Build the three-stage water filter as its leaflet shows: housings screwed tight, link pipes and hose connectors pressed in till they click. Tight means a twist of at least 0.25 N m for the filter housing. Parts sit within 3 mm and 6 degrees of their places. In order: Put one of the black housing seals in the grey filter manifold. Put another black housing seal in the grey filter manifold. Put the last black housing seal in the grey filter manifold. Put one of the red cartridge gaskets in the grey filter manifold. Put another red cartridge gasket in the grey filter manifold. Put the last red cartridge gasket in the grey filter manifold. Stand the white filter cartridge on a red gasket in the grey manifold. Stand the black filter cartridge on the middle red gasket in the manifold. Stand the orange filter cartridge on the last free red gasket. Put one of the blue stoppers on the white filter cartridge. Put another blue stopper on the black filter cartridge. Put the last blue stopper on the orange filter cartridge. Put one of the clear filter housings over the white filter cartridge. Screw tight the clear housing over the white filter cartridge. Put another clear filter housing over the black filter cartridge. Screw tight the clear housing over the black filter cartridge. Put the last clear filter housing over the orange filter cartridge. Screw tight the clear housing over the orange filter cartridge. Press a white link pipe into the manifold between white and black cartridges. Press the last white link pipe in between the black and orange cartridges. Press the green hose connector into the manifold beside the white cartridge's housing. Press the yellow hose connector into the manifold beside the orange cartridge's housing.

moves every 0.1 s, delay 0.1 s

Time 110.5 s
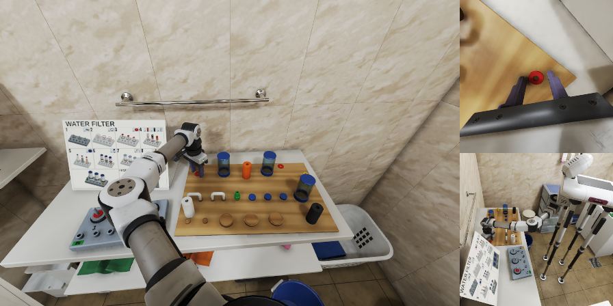C539 R462652398500600500422500562044e442584309 E520539

R500501500500500500478
hold
hold
hold
hold
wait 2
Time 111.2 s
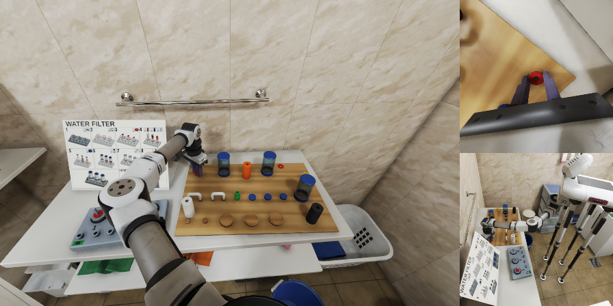C539 R462652398500600500422500562028e442585309 E520539

hold
R500489499500500500492
R499477498
R496465497500501500500
R494461494500503500500
R489459490500504500500
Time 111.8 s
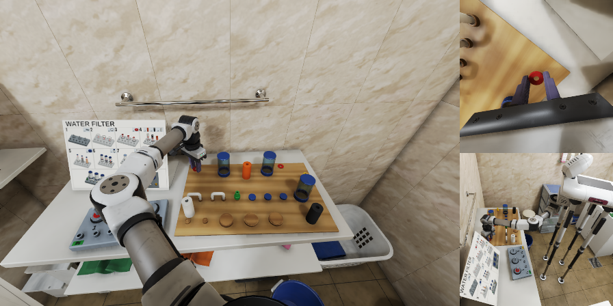C539 R461641397500600500423500563028e441580308 E520539

R484460486500505500500
R479463481499508499500
R474470475499510500500
R469479470500512500500
R465488466500513500500
